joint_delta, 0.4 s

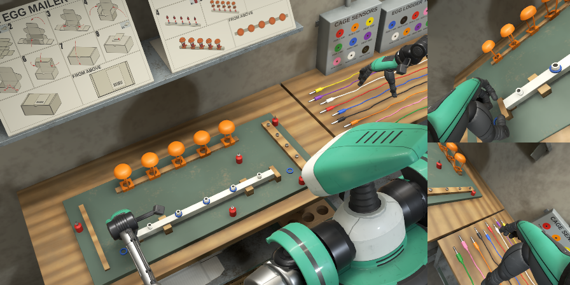R joints 117 92 -70 104 103 -81 -8, 496 -420 183, 1 1 -100, 93 38 1, 96, tips 15 -12 123, 21 106 124, 4 106 125, -13 107 122, -28 104 102. L joints 86 101 -61 102 100 -59 -3, 508 494 73, 0 -4 -100, -100 10 0, 19, tips 17 -23 107, 17 -70 108, 6 -44 74, -10 -41 65, -22 -40 58. Torso joints 110. Base. Camera -400 635 1306, 63 -31 -71, -51 -86 -9

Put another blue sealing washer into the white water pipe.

Rt500500500i500500500r500500500l500500500 L470505469454491551457501t500500500i500500500m500500500r500500500l500501501
